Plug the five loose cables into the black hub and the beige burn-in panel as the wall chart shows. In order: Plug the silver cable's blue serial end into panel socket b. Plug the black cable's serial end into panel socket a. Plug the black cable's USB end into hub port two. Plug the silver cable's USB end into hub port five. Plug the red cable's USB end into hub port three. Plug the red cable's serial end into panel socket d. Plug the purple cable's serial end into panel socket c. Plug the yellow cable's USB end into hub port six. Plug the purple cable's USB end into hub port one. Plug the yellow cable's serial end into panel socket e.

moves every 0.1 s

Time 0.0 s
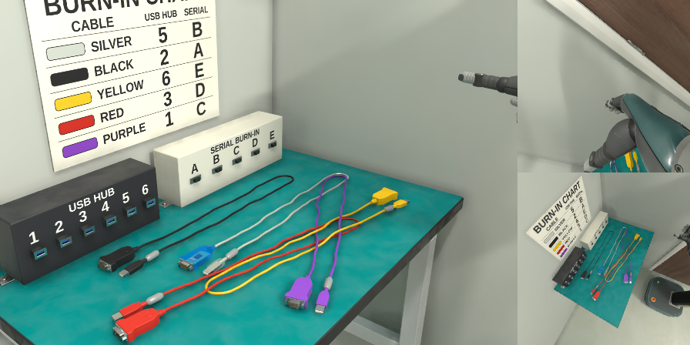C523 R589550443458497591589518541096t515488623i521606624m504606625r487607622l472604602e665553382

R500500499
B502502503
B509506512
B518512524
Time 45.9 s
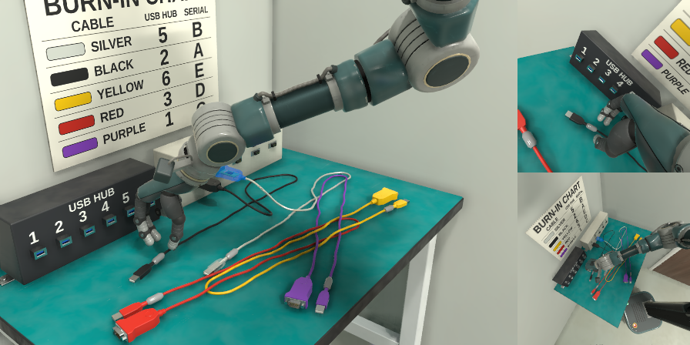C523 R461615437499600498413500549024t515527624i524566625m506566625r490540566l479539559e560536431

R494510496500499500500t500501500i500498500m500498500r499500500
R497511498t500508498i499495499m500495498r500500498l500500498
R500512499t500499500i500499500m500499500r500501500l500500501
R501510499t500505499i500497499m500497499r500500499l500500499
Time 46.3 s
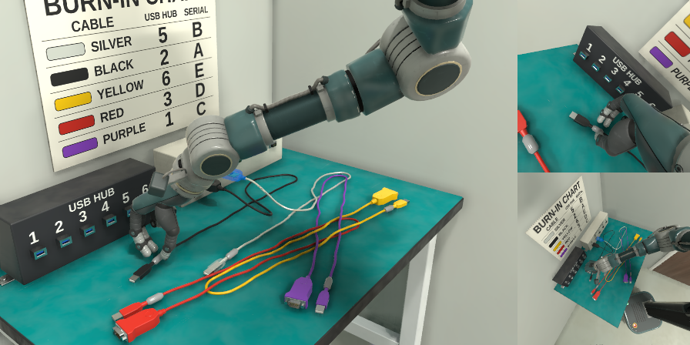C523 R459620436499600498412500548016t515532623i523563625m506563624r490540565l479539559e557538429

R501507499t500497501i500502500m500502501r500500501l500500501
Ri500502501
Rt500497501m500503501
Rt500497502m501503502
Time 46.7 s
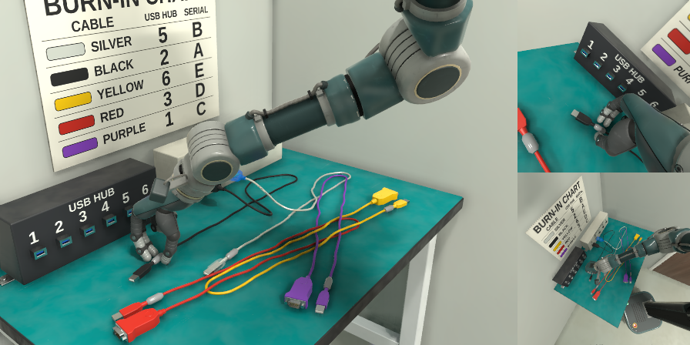C523 R459622436499600498412500548018t515531623i523563625m506563625r490540566l478539559e557539428

Rt500497501i501503500m501503501
hold
Rt499496501i500501500
Rt499501501i500498500m500499501
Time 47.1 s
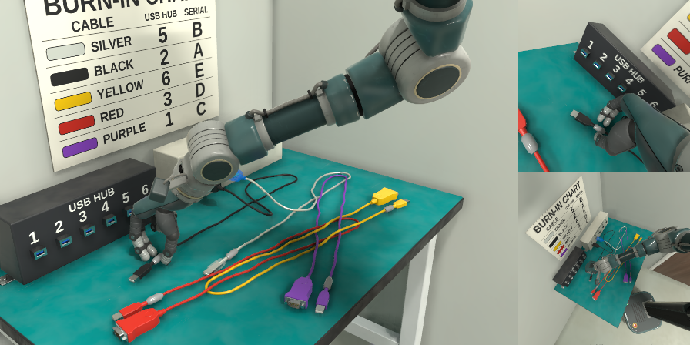C523 R459622436499600498412500548020t515530624i524566625m507565625r490540566l478539559e557539428

Rt499504500i500496500m500496500
Rt500505500i500495500m500495500
Rt500506500i500495500m500495500
Rt500506500i500495500m500495500
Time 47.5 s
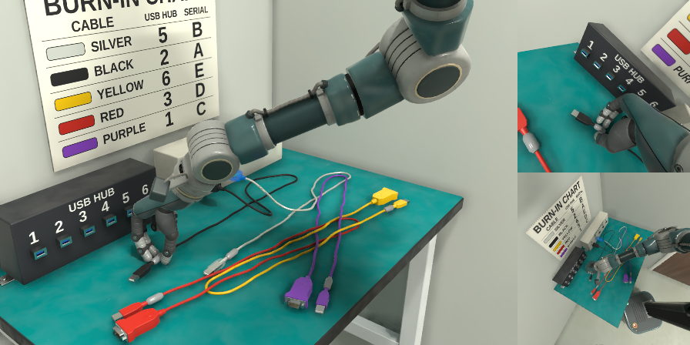C523 R459621436499600498412500548013t515532625i524560625m507560625r490540566l478539559e557538428

Rt500507499i500495500m500495500
Rt500504499i499499500m500499500
Rt500511497i499497499m499497498r500500499l500500499
Rt501518494i499495498m499494497r500500497l501500497
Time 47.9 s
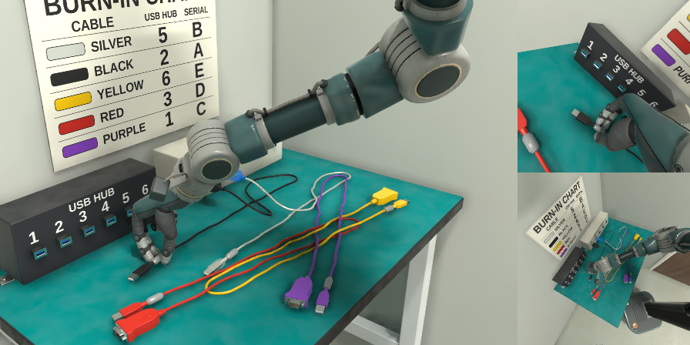C523 R459621436499600498412500548011t515532625i524558626m507558626r490540566l478539559e557538428

Rt502522492i499492497m499492496
Rr500500497l501501497
R500501500i498491497m500491496r500500497
R500496499t501520493l500500498
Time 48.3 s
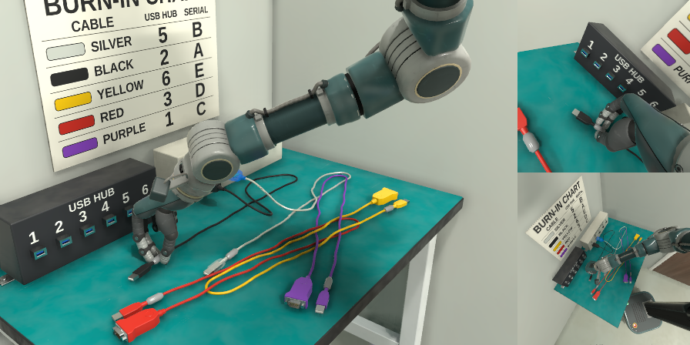C523 R459622436499600498412500548008t515534625i524558625m506558625r490540562l479540556e557538428

R500490498501501500500r500500497l500500498
R500481496501506501500
R500476492500512501500r500501497l500501498
R500475488500520501500
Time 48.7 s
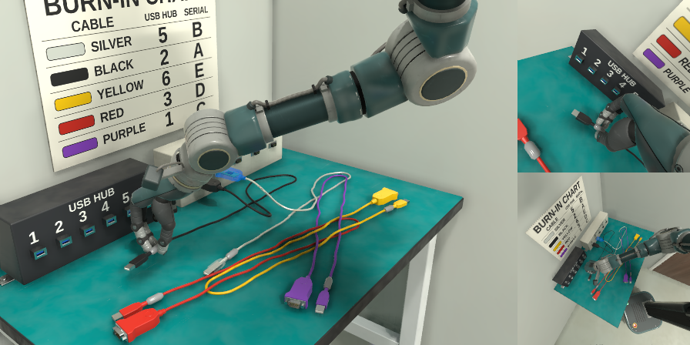C523 R459615435498600498417499555008t515535625i524558626m507558625r490540559l479540553e559540426

R500476485500526501500e500520469
R499478483500529501500r500501499l500501498
R497480484500529502500
R495487486500529502500
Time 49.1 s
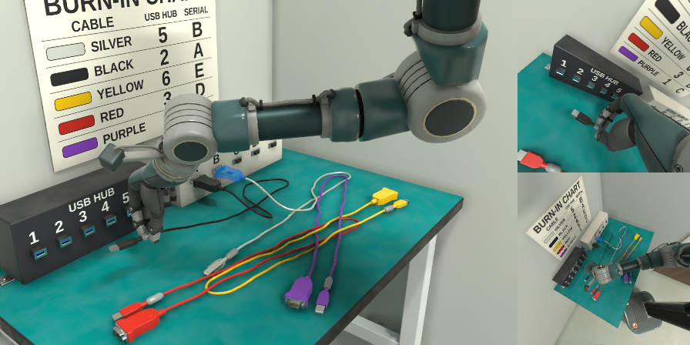C523 R458607430496600499440498580008t515535625i524558626m507558625r490541557l478541551e558548411

R493495486500529501500r499501499
R492499486500530501500
R491501487500530501500e466508475
R491501487500529501500e465502493
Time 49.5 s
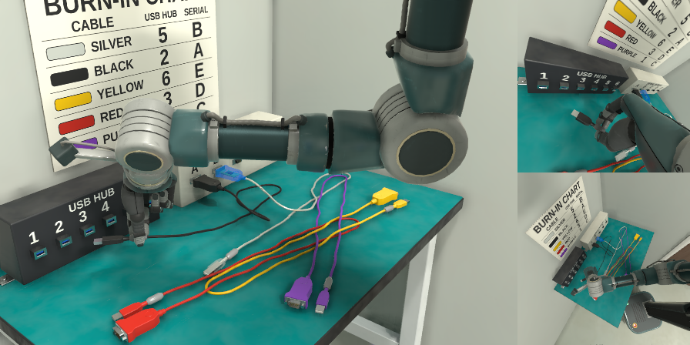C523 R455604424493600501479498598008t515535625i524558626m507558625r490542556l478542551e546554396

R491501488501529501500e463499497
R491501488500529501500e463498495
R491501487500529501500e462498487
R490502488500529501500e462497480
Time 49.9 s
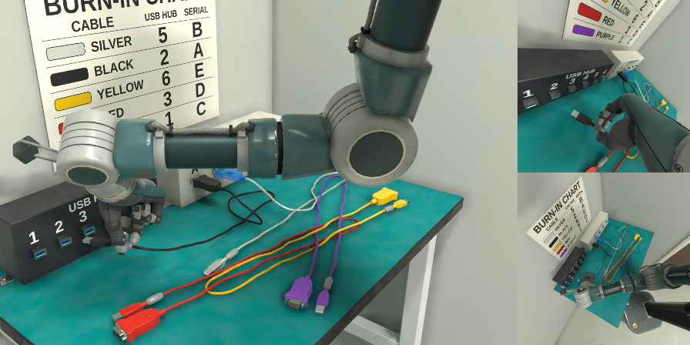C523 R450605419492600504527498596008t515535625i524558625m507558626r490542556l478542551e531554393

R487505490500528502500t503519494r500501500
R483511496500525501500
R480516501500520501500
R483512504500512501500
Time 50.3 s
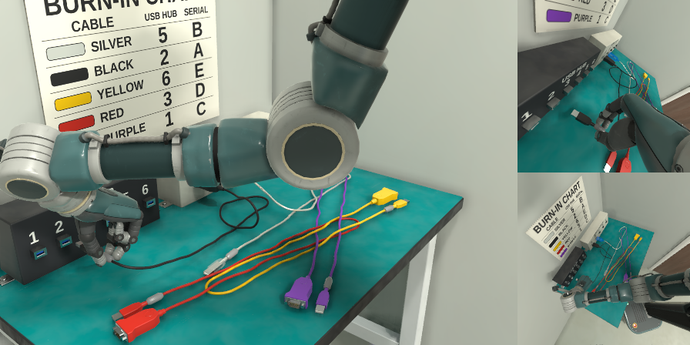C523 R444609417493599507557498582008t515535625i524558626m507558626r490543556l478542551e514550385

R490505505500505500500
hold
hold
R501499499500500501500
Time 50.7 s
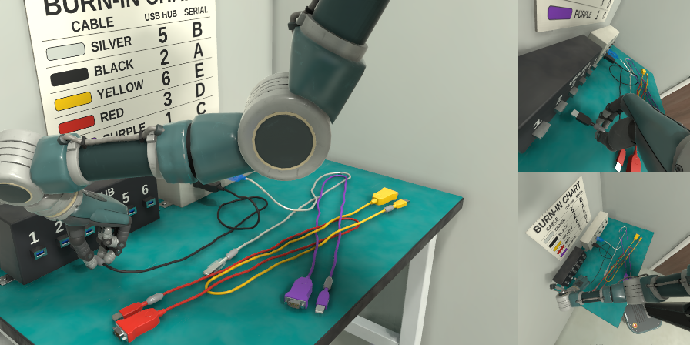C523 R440611419493599508563498578008t515535625i524558626m507558626r490543556l478542551e509548385

hold
hold
hold
R499498500501499498500
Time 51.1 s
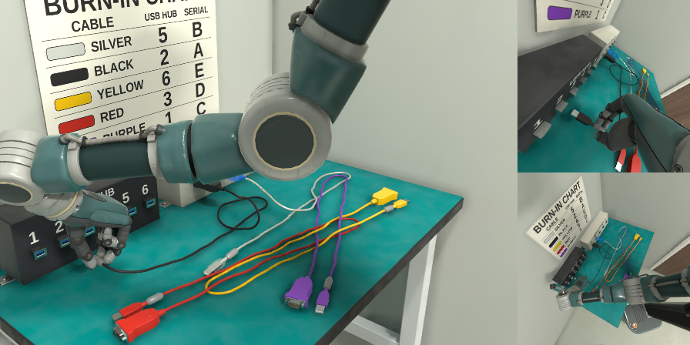C523 R440611419493599508563499578008t515535625i524558626m507558626r490543556l478542551e509548385

R496498500503499496500
R495498501505499495500
R496498500505499495500
R497498501
